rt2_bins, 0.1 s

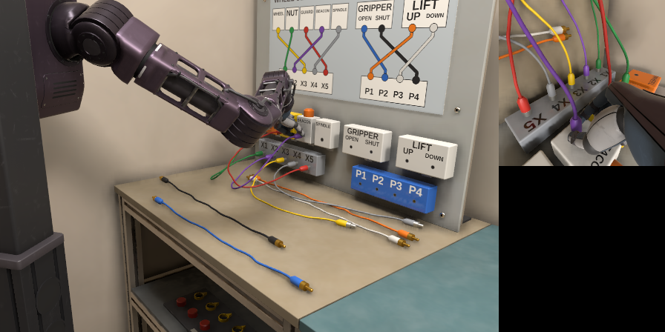R 571 -448 148, 43 -66 -61, 56 73 -40, 5, tips 13 27 104, 13 51 105, 5 38 53, -9 36 47, -18 35 43. Base. Camera -652 -627 408, 93 25 -28, 26 -97 1

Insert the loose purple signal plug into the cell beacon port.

0 128 128 128 128 128 128 214 128 124 128 128 132 128 128 128 129 128 128 129 128 128 129 128 128 128
